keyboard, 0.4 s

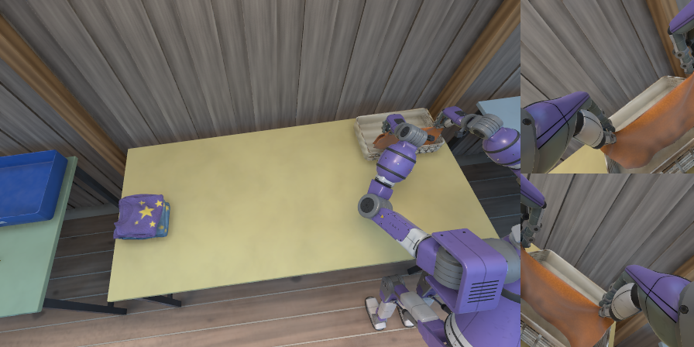R 715 986 771, -5 97 24, -19 -25 95, 0, tips 17 39 125, 22 53 126, 7 51 126, -13 47 122. L 507 986 747, 0 97 25, 2 25 -97, 0, tips 18 -39 125, 22 -54 127, 6 -52 126, -13 -47 122. Base. Camera 1943, -5 87 49, 100 6 0

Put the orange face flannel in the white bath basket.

R> d1 f10 i1 L> f10
